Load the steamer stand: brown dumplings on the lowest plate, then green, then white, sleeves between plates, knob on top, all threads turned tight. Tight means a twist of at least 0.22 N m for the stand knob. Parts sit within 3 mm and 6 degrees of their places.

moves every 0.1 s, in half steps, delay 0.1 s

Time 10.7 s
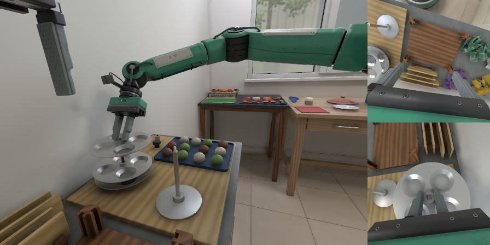C518 R453543363482582446405500531025e552479416 L462504284500600500473500404110e507464203

R581450451500494500500
R586462446500494500500e534454522
R588468443499494498500e532458518
R588470443499494498500e529464516
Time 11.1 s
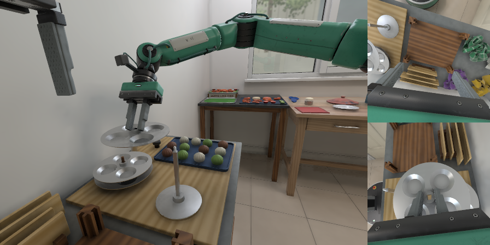C518 R468535353484582445404499528025e559470421 L462504284500600500473500404110e507464203

R588472443499494498500e527466512
R587476444500494500500e523468507
R579488451500494500500e518476505
R565502460499494498500e510486502
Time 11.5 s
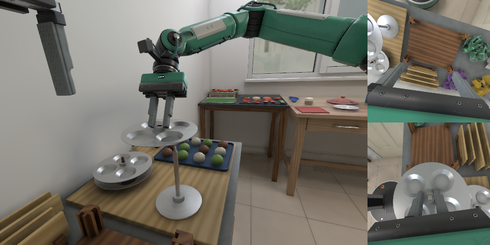C518 R488530340486582445403500523025e567460425 L462504284500600500473500404110e507464203

R541516475
R518522487500498500500
R507518497500498500500
hold
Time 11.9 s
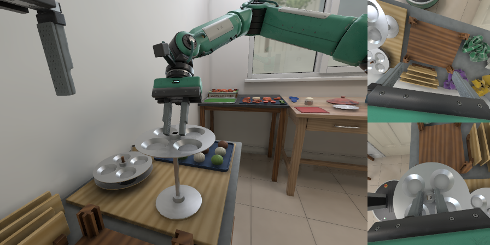C518 R493534336488582444402500521025e567460425 L462504284500600500473500404110e507464203

hold
hold
R498512501
R496526500
